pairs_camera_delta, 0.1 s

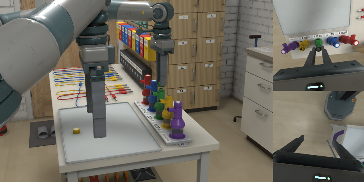R -88 59 749, 1 95 31, -23 -30 93, 128. L 95 -37 1321, 1 95 31, -28 -30 91, 25. Base. Camera 540, -1 -95 -31

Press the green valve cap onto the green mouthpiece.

R: position x=+0 y=+0 z=+0 | L: position x=+0 y=+5 z=+2 rotation rx=-0.3 ry=+0.1 rz=-0.2 grip=-25 | base forward=+0 left=+0 turn_left=+0.0
